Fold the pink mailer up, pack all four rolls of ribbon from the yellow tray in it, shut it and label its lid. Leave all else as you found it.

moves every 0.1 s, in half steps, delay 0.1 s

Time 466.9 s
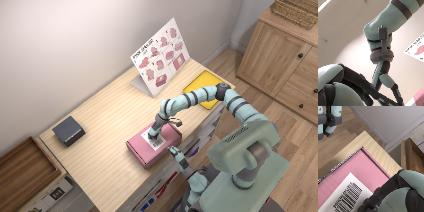C557 R489755368500600500421500438000t510537603i518539604m504542604e573718411 L509746346446554564535584459018t513476604i518446605m503445605e517778247

R517480478t504514494i498492496
R531480463t504514494i498491496m500495498
R529498466t504515493
R520516477t505516493i500489495m501494497
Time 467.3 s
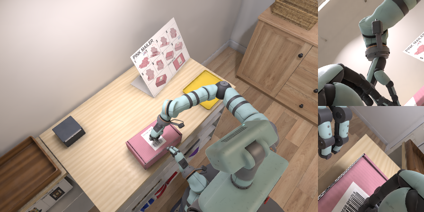C557 R493752362499600500421500438000t509538603i516539604m503543605e574716412 L509746346446554564535584459018t513476604i518446605m503445605e517778246

R510522488m501493496
R503518495t506517492i500489494
Rt505515493i500491495m500494497
R503510499i500492496
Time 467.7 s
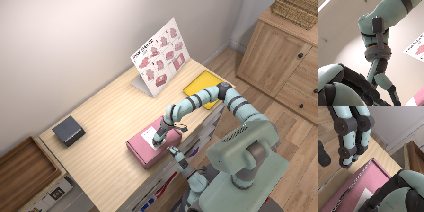C557 R495755360499600500421499438000t509539603i517537604m503542604e575718412 L509746346446554564535584459018t513476604i518446605m503445605e517778246

Rt506520490i499488494m501492497
Rt506521489i499487493
hold
Rt506522488i499486492m500492496
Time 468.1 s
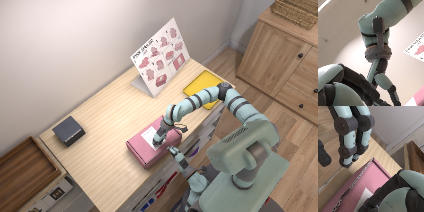C557 R495755360499600500421499438000t510539602i517536603m504542604e575718412 L509746346446554564535584459018t513476604i518446605m503445605e517778246

Rt506523487m500491496
hold
hold
L503498499
hold
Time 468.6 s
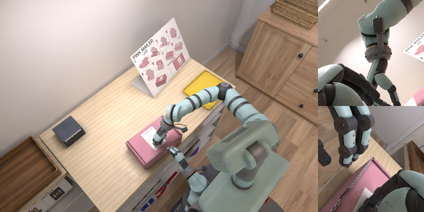C557 R495755360499600500421499438000t511540602i517537603m506541604e575718412 L509746346446554564535584459018t513476604i518446605m503445605e517778247

hold
L501496498
hold
R502496497t504518491i499491495m498495498 Lt500506500i500493500m500494500
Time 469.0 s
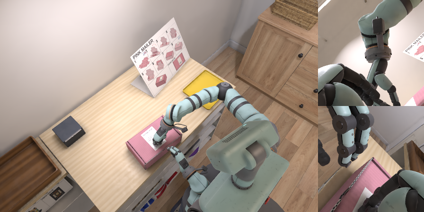C557 R495755360499600500421499438000t511540602i517537603m506541604e575718412 L509746346446554564535584459018t513476604i518446605m503445605e517778247

R502474497t502497500i501509502m498508502 Lt500512500i500488500m500488500
R503450499t502473503i502531503m499526502 Lt500517500i500483500m500484500
R506436502t502463502i501534502m499531500 Lt500517500i500484500m500484500
R527446517498506503500t502466502i501527501
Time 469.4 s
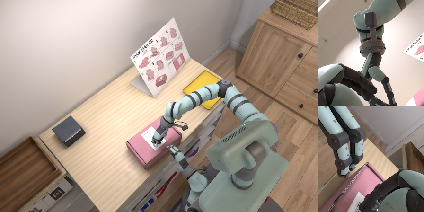C557 R496746361500600500421500438026t512522605i519559607m504562607e575712413 L509746346446554564535584459048t513491605i518430605m503430605e517778247

R556466542495512508500i499516499m499513499
R579480559492516512500i499508499
R586486566492516512500
R586490566492516512500
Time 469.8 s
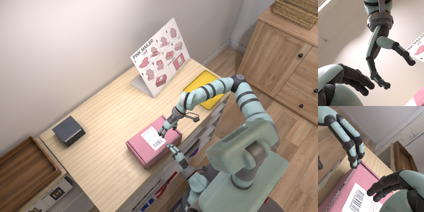C557 R510741372491599496416490447059t512504604i518575606m503575606e598710418 L509746346446554564535584459060t513497604i518425605m503425605e517778247

R584490565492518512500
R585490563493518510500
R584490565493516510500
R574490558493514510500
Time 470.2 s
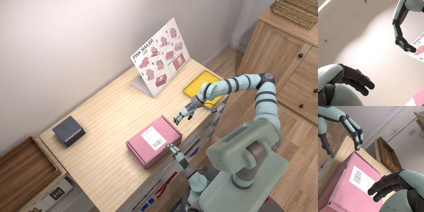C557 R529739387481598492411479460059t512503604i518576605m503575606e629703413 L509746346446554565535584459060t513497604i518425605m503425605e517778247

R562492548495514508500
R541496532497510505500
R517498511
hold
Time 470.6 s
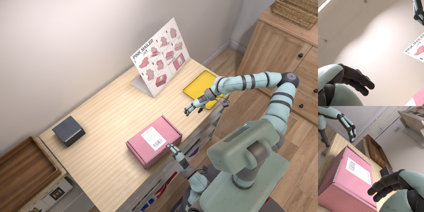C557 R538738394475596491409474467059t512503604i518576605m503575606e641695407 L509746346446554564535584459060t513497604i518425605m503425605e517778247

hold
hold
R501490498e503508499 L502492497
R502476497502500501500e504506498 L502478497e500482500
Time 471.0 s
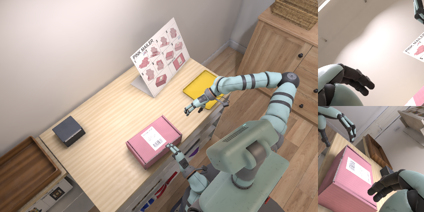C557 R538737394476597491409474467059t512503604i518576605m503575606e641695407 L509746346446554564535584459060t513497604i518425605m503425605e517777247

R502462497e504494498 L501462496502500501500e498466499
R501450496e502484497 L501452496e502458501
R501448496e499480497 L501448496e505456503
R499454497e499480497 L499454497e503458502
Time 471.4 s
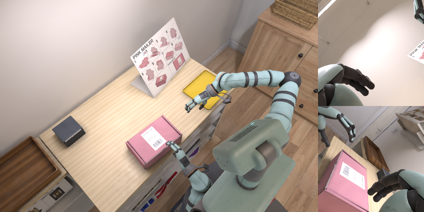C557 R538727394475596491409474467059t512503604i518576605m503575606e642692406 L509736346446553565535585459060t513497604i518425605m503425605e518769247

R499460497e499480497 L499460497e501458498
R499460497e498480496 L498462499e501458498
R498464499e498480496 L498464499e501458498
R498474499e498484496 L499474497e500458493
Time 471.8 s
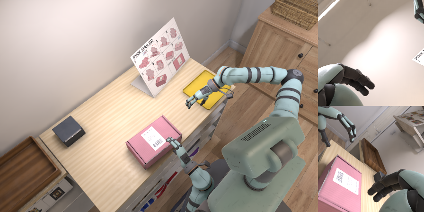C557 R538719394475597491409474467059t512503604i518576605m503575606e641687405 L509727346446553565535585459060t513497604i518425605m503425605e518760247

L499488497498500499500e498472492
R499498497500500500500 Le498490499
L501500498
hold
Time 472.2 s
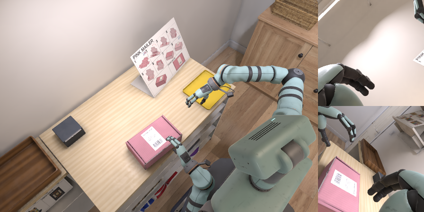C557 R538718394475597491409474467059t512503604i518576605m503575606e641686405 L509727346446554564535584458060t513497604i518425605m503425605e518756246

hold
hold
R501494496
hold
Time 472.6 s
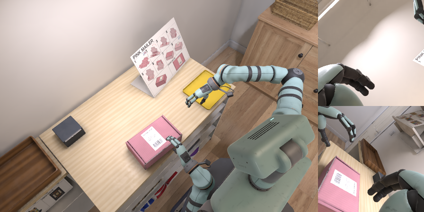C557 R538718394475597491409474467059t512503604i518576605m503575606e641686405 L509726346446554564535584459060t513497604i518425605m503425605e518756246

hold
hold
hold
hold
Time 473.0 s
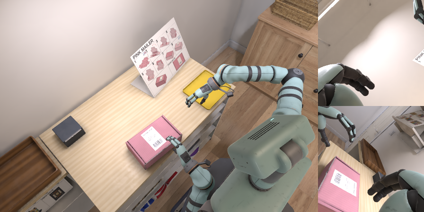C557 R538718394475597491409474467059t512503604i518576605m503575606e641686405 L509726346446554564535584458060t513497604i518425605m503425605e518756246

hold
hold
hold
hold
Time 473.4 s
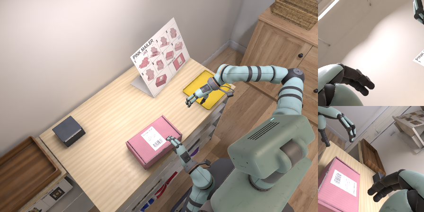C557 R538718394475597491409474467059t512503604i518576605m503575606e641686405 L509726346446554564535584459060t513497604i518425605m503425605e518756246

done
